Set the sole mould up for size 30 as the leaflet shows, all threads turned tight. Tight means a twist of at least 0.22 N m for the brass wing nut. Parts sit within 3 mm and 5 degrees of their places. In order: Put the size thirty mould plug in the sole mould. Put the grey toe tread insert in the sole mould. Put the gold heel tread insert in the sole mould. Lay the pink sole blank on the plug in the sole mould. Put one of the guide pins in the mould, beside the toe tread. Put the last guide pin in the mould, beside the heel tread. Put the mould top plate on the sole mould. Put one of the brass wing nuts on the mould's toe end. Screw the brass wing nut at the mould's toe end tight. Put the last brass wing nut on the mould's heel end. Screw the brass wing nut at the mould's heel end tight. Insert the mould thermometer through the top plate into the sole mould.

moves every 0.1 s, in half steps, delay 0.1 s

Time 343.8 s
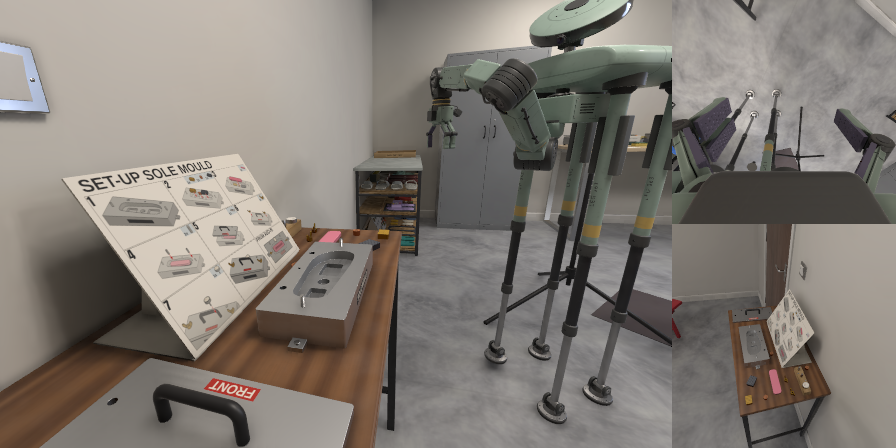C516 R597514546500600500474500597120e611471459

hold
B502501501
B507504502
B515509504
B524514506
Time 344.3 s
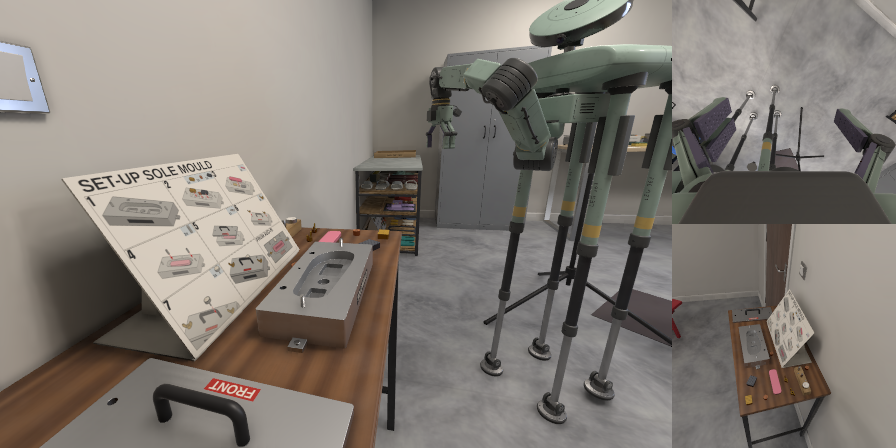C516 R596514545500600500474500597120e611471458

B532518508
B538522510
B544526512
B549529513
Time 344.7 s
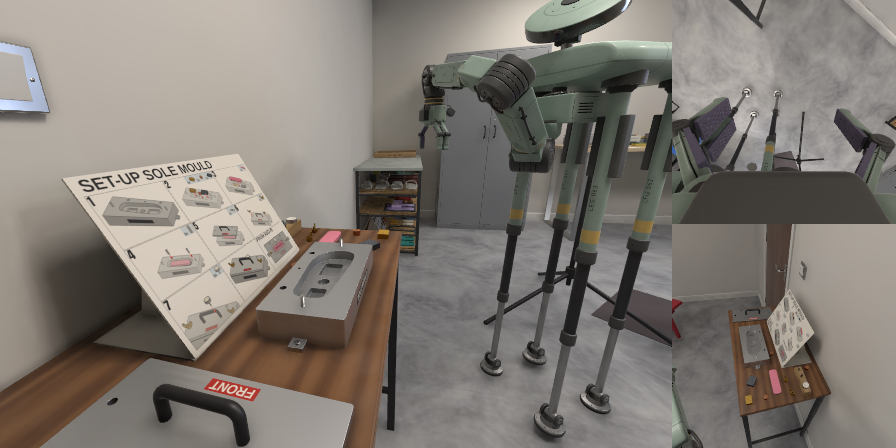C516 R584514531500600500471500596120e603471446

B554531514
B557533515
B560536516
B562537517
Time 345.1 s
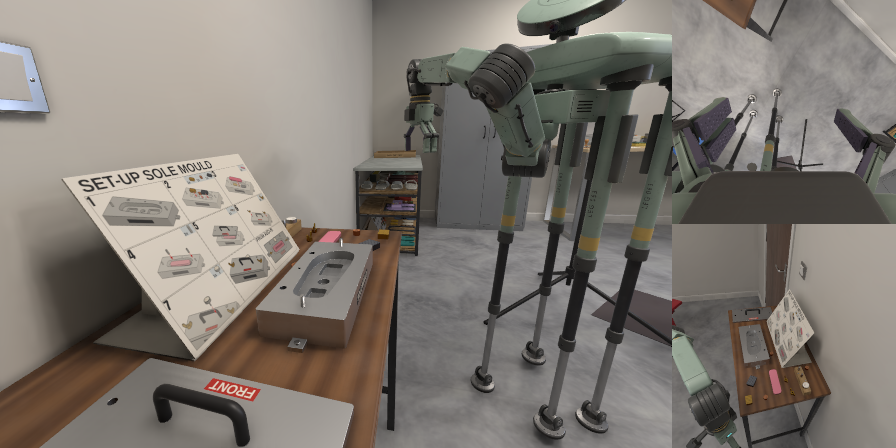C516 R566514506500600500468500595120e588471423

B565538518
B565538518
B564538517
B561536516
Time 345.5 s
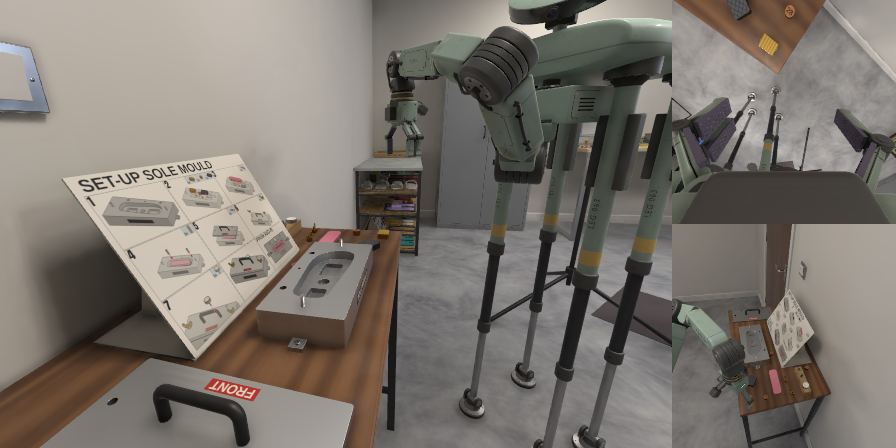C516 R546514476500600500463500593120e573471395

B559535516
B554532515
B550529513
B544525512
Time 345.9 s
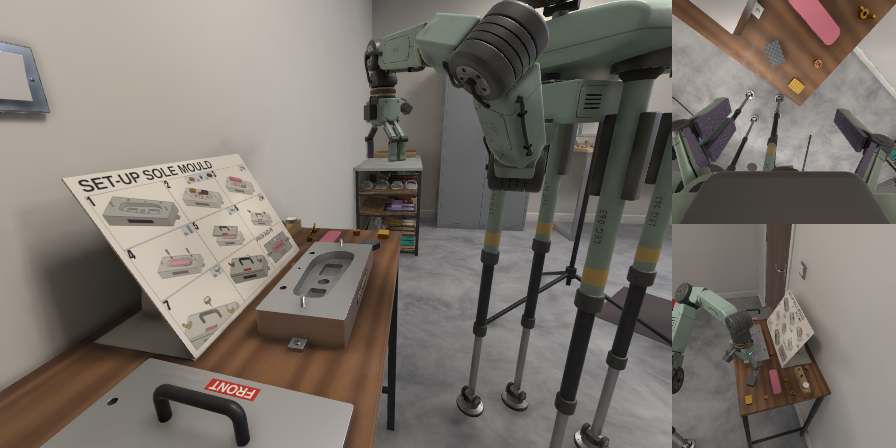C516 R529514449500600500459500591120e559471368

B538522510
B530518508
B523513506
B515509504
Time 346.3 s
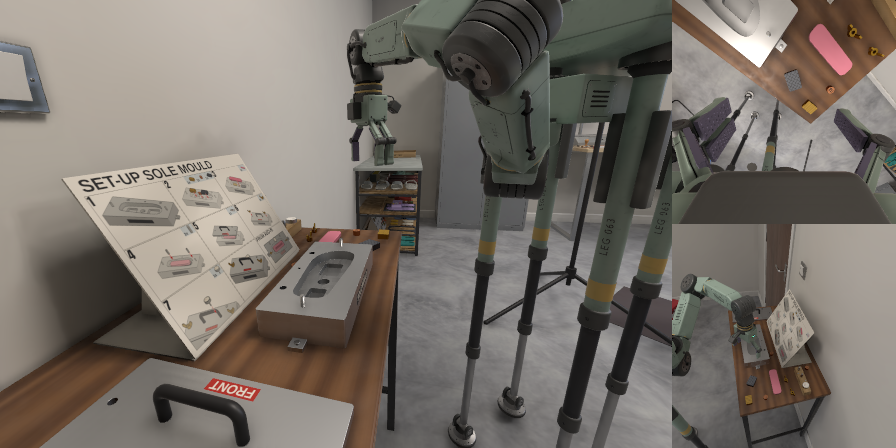C516 R519514431500600500456500590120e551472350

B508504502
hold
hold
hold
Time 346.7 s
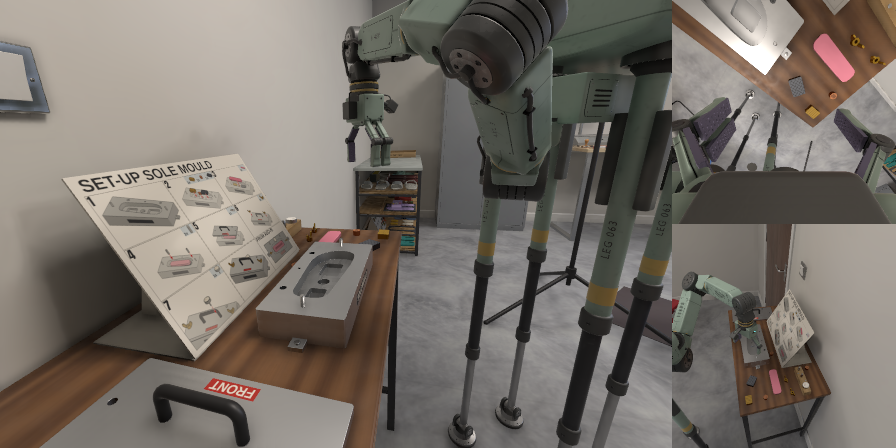C516 R517514428500600500456500590120e549472345

hold
R499484502e486510503
R493472508500502500460e469516510
R466482528500506500460e446516531
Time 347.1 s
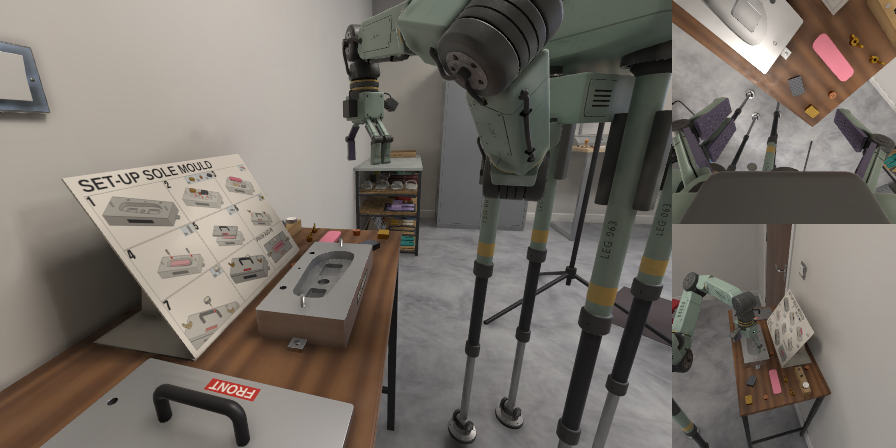C516 R517512429500600500456500590120e548472346

R434506552497510501460e415526556
R414530571496512501460e405530574
R407542581497514501460
R404548582497516501460
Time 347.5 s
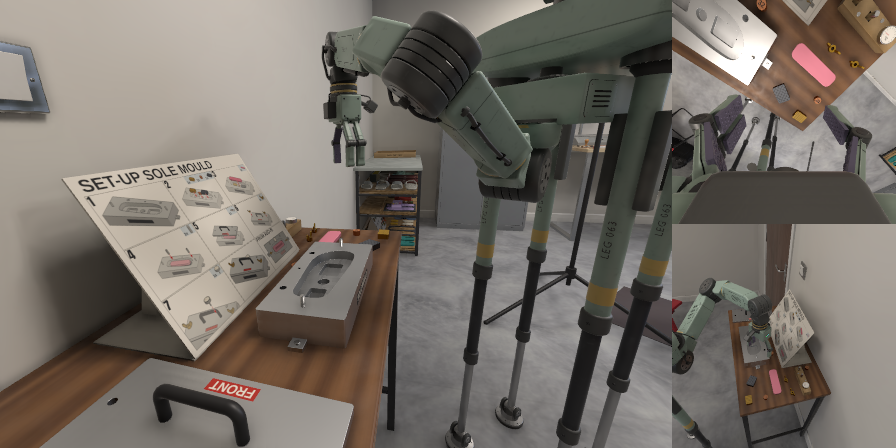C516 R504514440500600498462502593094e533477356

R403550584499516502460
R401550583499516502460
R402550577499516504462
R397556571497520503500
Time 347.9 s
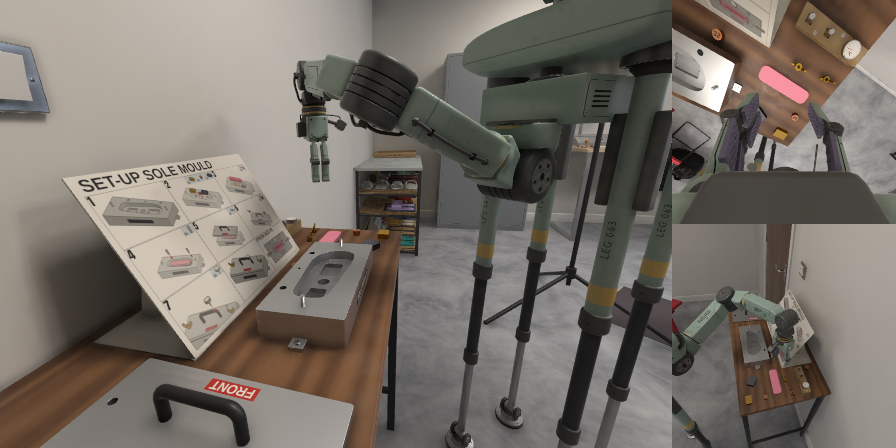C516 R485524457501600497473503596058e519482374

R395564560497522503500
R393572537495526502500e469532574
R390580515495532502500e475534561
R393584489495536502500
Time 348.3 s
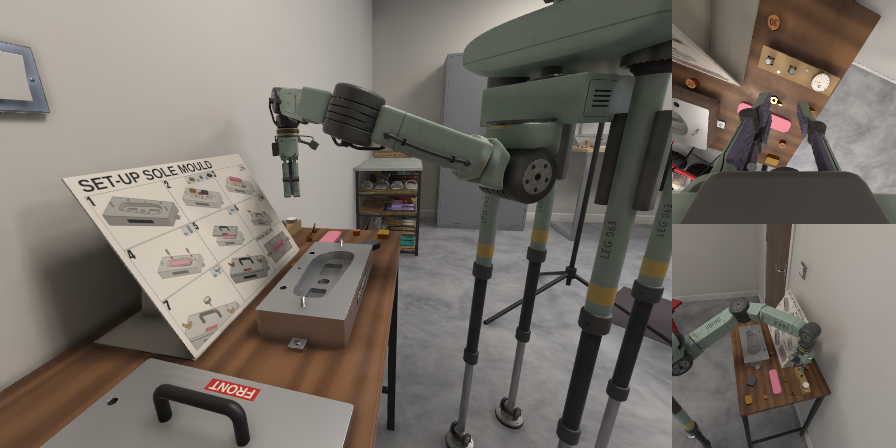C516 R464537467500600493489507599033e510489393

R404586467496538501500
R413582451494536500500
R424578447494534500500
R452560463497522501500
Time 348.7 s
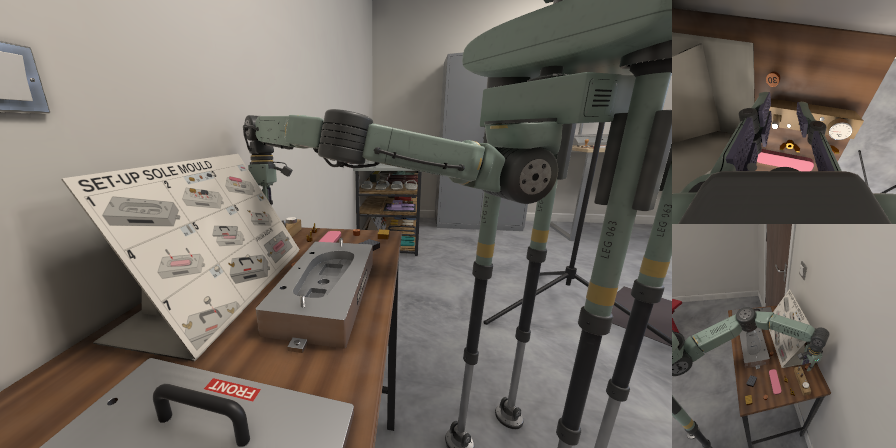C516 R445554461499599489515511598033e506498400

R475544480499512502500
R492522493
hold
R498500499499500502500
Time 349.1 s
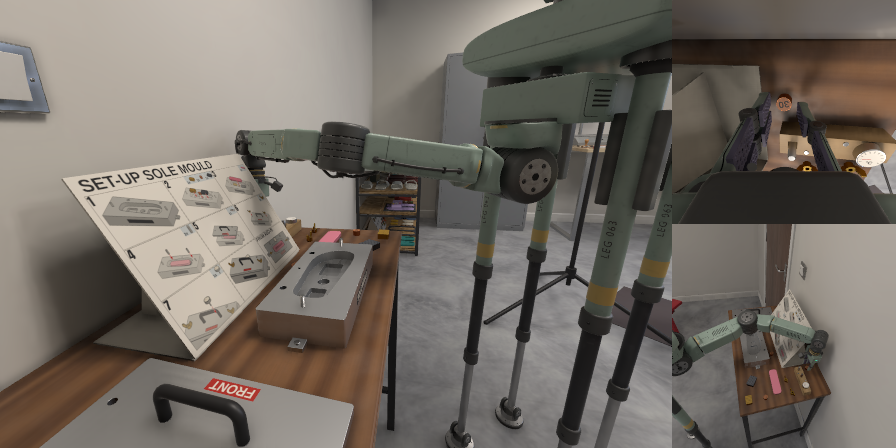C516 R440562457498599488523512597033e505504400

R500500500
R500502500
R501508498
R501516498
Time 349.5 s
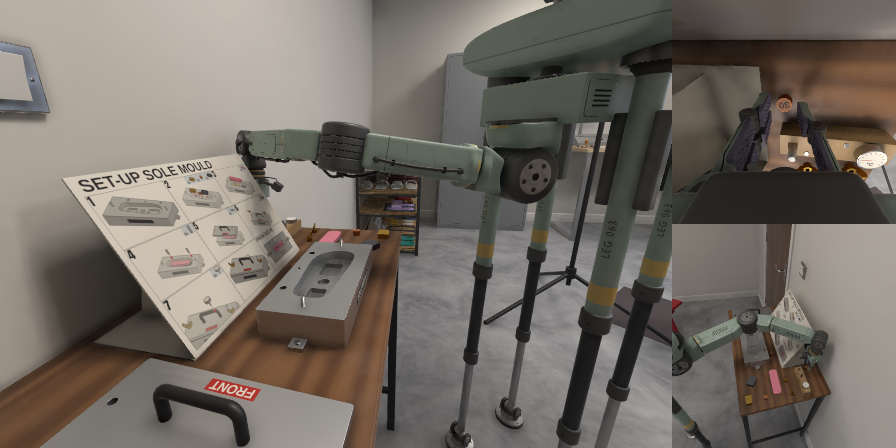C516 R440562457497599488523512597033e505503400

R501520498
R501520498500500500466
hold
hold
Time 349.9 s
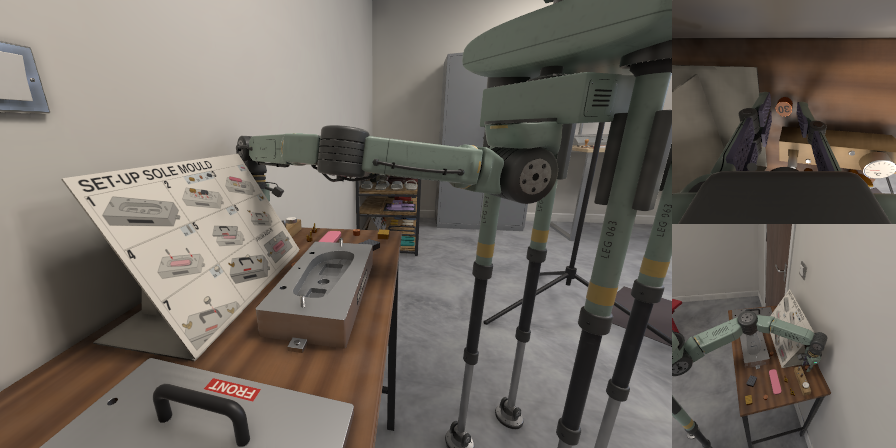C516 R440566457497599488522512597033e505505399

hold
hold
hold
hold
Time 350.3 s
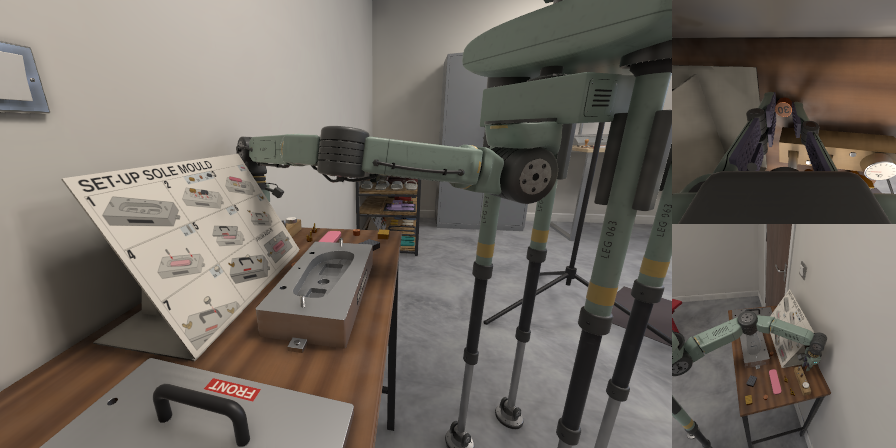C516 R440566457497599488522512597020e505505399

R500500500
R500498500
R499484502
R501464504
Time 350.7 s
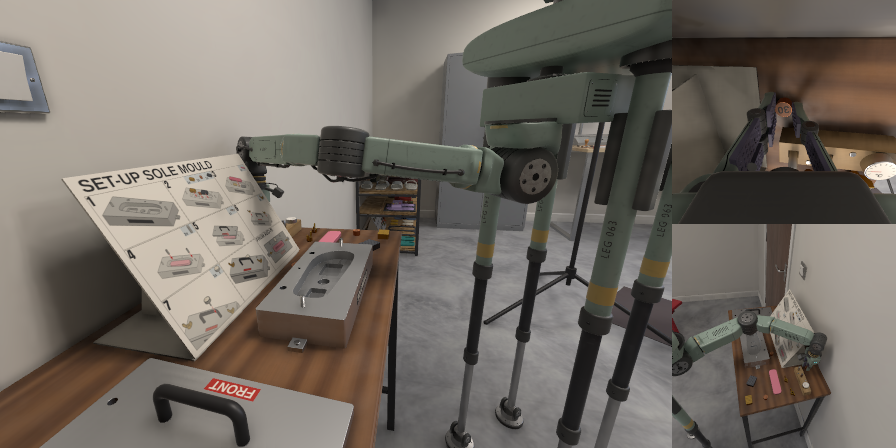C516 R440566457497599488522512597020e505505399

R508434507500496500500
R523414508502488501500
R554412505503468503500
R587428496505446504500
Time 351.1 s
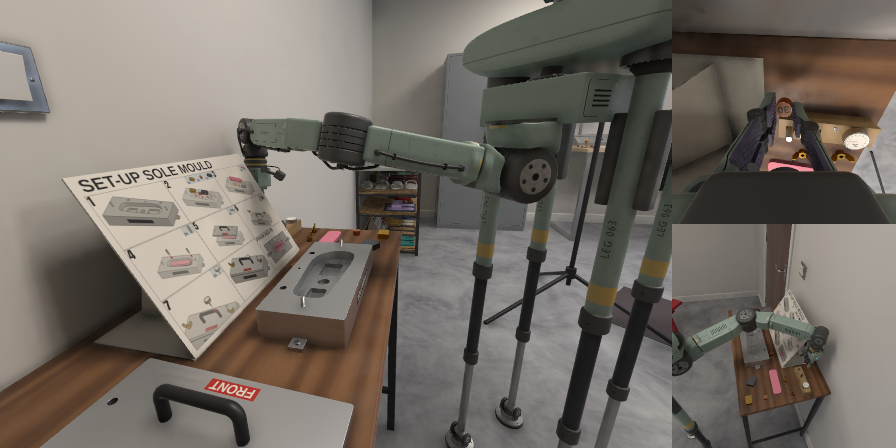C516 R443552458497599489516512598020e506499399

R609454480507426505500
R619474465509410503500
R614492439510396502500
R599502415511390500500
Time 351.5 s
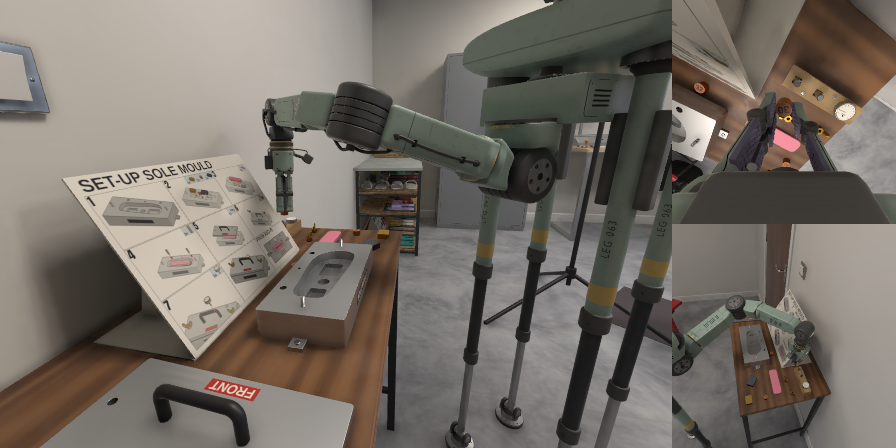C516 R465543453497600493463506593020e512490383

R578512392511388500500e565502375
R559518381510388497500e573514377
R546522374508388496500e584510386
R542522368508384495500e600496396
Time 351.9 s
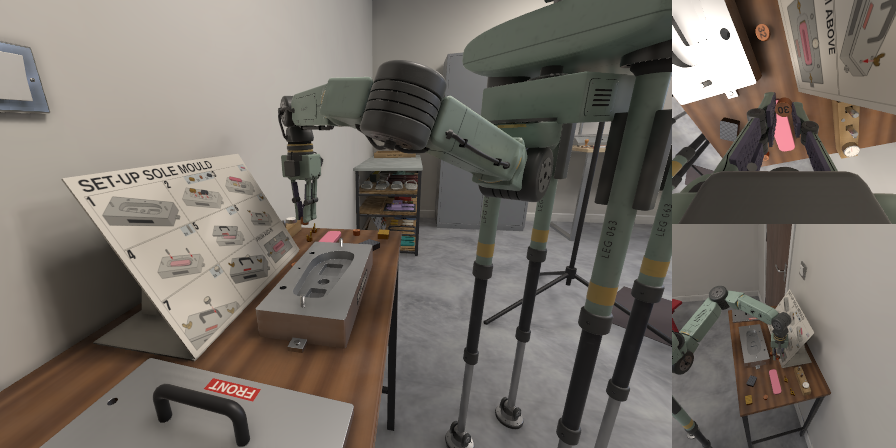C516 R480545431500600499408501540020e525489358

R539518370507386494500e603500406
R535516374505388491500e595524415
R532516378505388491500e597524427
R530518377504388489500
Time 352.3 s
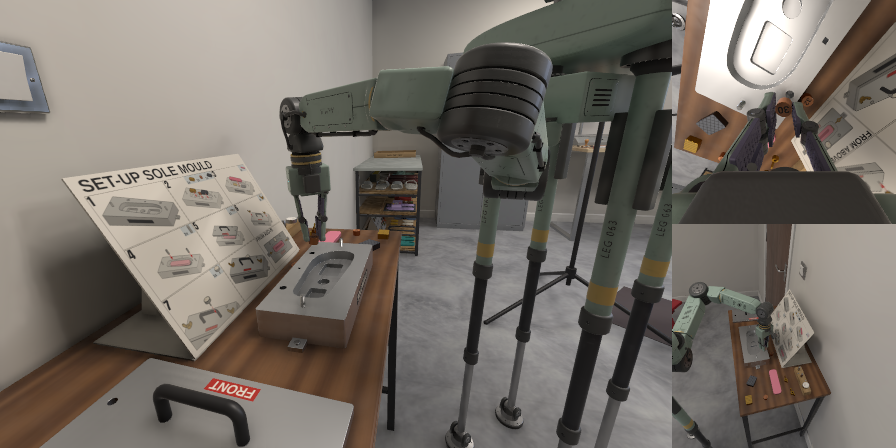C516 R487549405503600505408505462020e545490337

R529518381504394489500
R526520394502406488500
R516528433501438492500
R507534470499472496500
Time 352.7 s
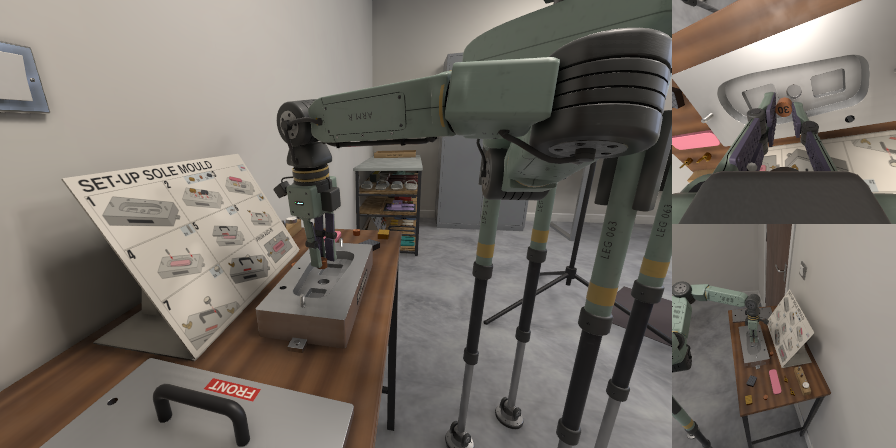C516 R493553382505599511455512411020e564491327

R499526496
R500514500
R500502500500500500500
R500500500
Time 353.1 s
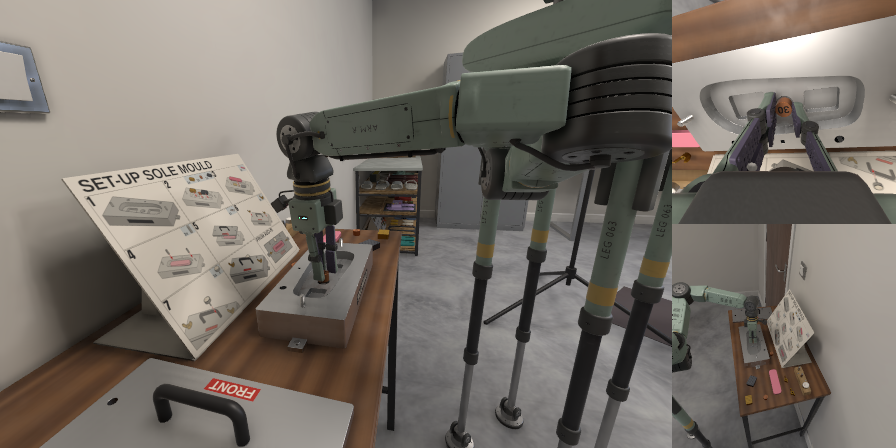C516 R493557381505599511461512409020e566492326

hold
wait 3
R500504500
R499508502
R499510502
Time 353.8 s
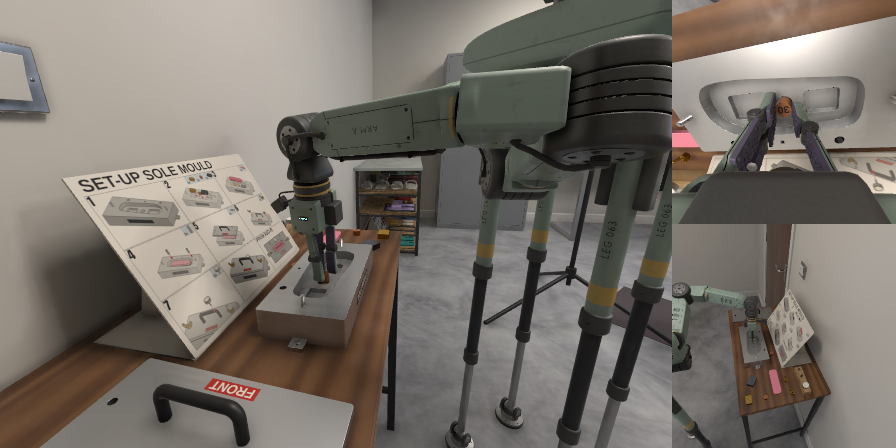C516 R493558380505599511461512409020e566493326

R500510500
R500510500
R500510500
R500510500
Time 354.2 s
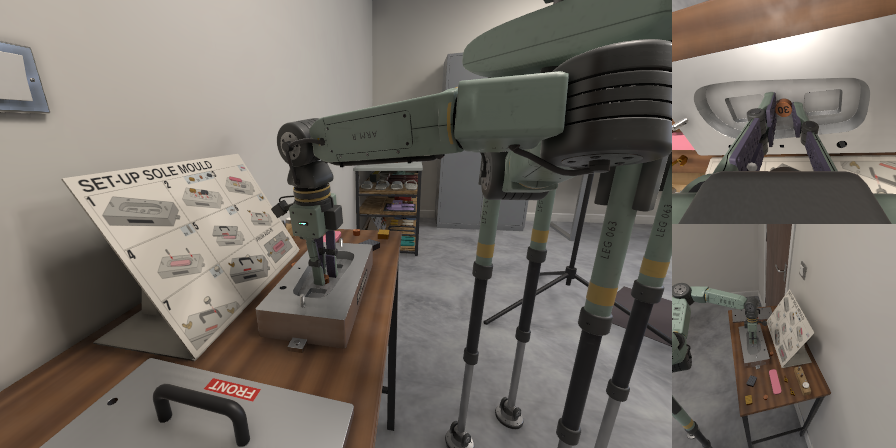C516 R493560381505599511461512409020e566494326

R500510500
R500500500
hold
hold
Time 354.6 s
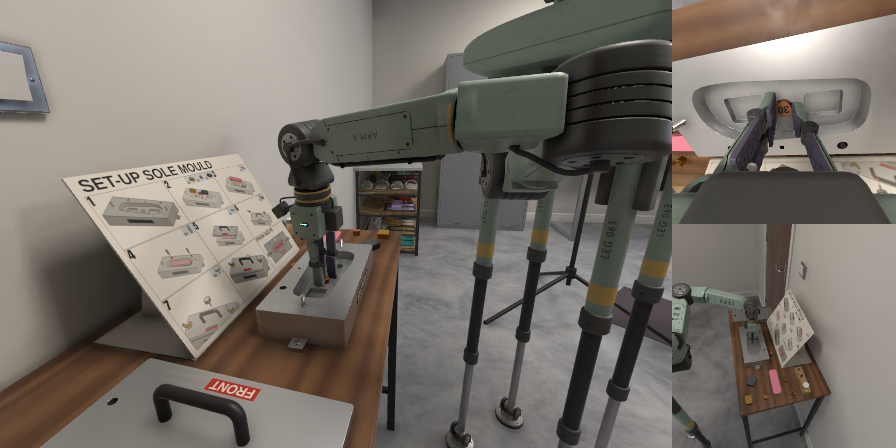C516 R493560381505599511461512409020e566494326

hold
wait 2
R499500502500500500510
R499500502500500500505
hold
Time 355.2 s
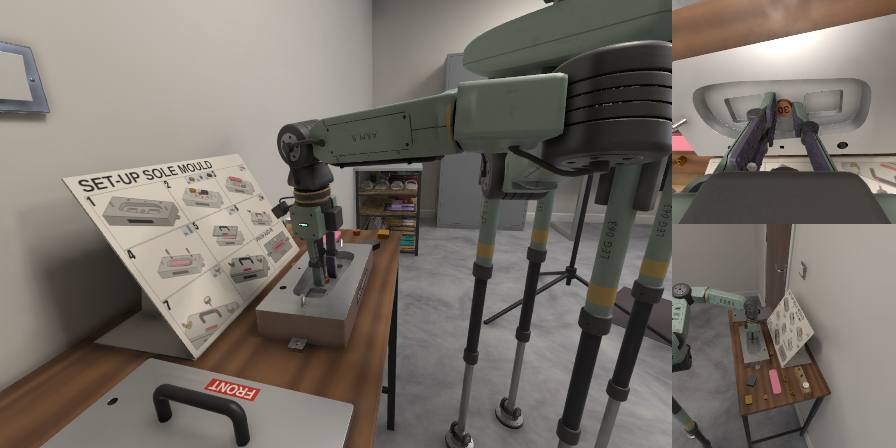C516 R493560381505599511461512409022e566494326

hold
R501494498
R499480497
R498454495
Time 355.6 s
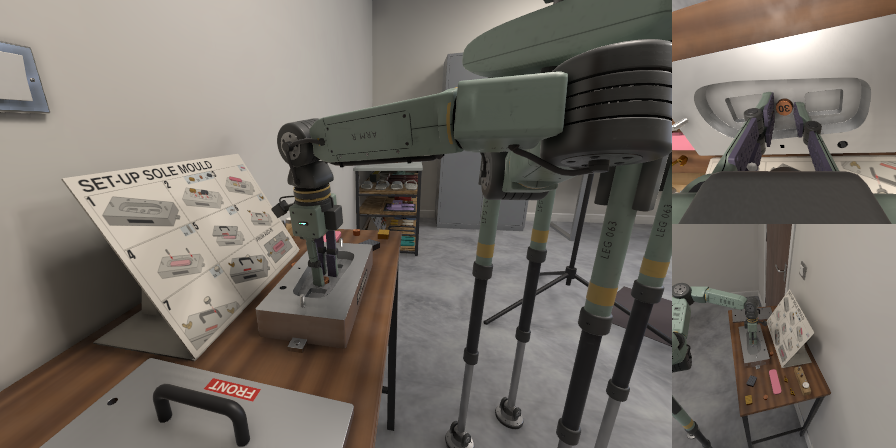C516 R493559381505599511461512409025e566494326

R498428493500502500500
R510420508499522504500
R528430534500554506500
R546456561498582510527
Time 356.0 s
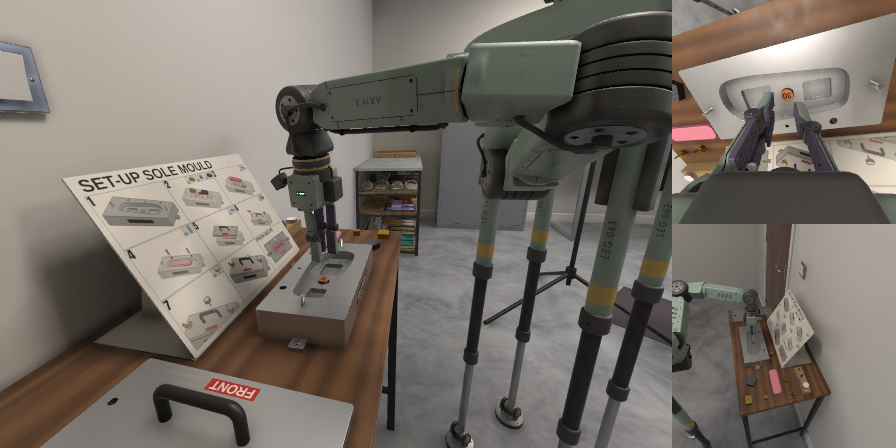C516 R494545381504599510452511413025e568489327

R557484578498598510500
R559506590497602509500
R557518600497604508500
R552526608497602508500
